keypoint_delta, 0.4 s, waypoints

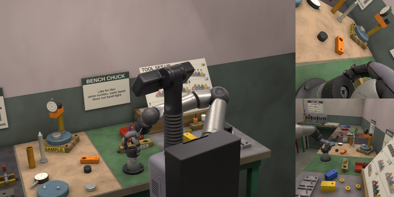R -98 780 1523, 0 100 -1, -78 1 62, 44, tips 11 10 104, 21 67 105, 5 68 105, -8 36 47. Base. Camera 867, -1 34 94, 100 4 0

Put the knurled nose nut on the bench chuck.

R500503500445501491554500509t504533491i498485497m500485496r500500500 B500500500
